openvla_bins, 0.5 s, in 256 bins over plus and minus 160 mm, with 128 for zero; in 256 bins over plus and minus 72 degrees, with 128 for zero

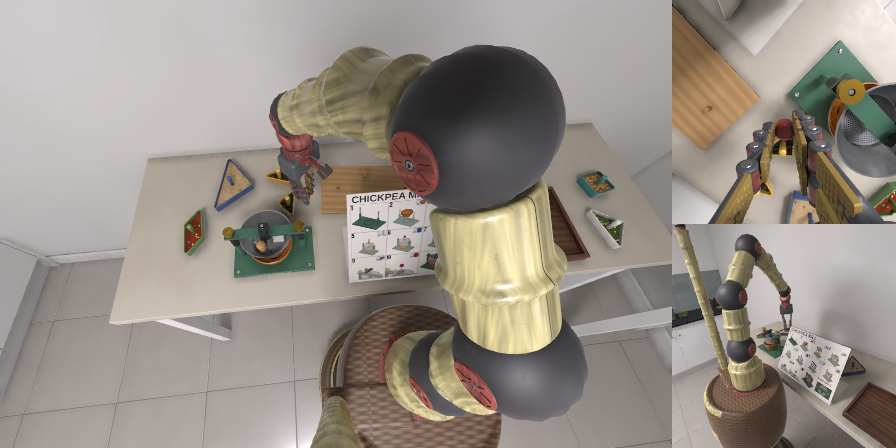R -84 -87 801, 0 44 90, -61 71 -35, 20. Camera 873, 0 -46 -89

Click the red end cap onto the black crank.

63 158 85 128 131 134 1
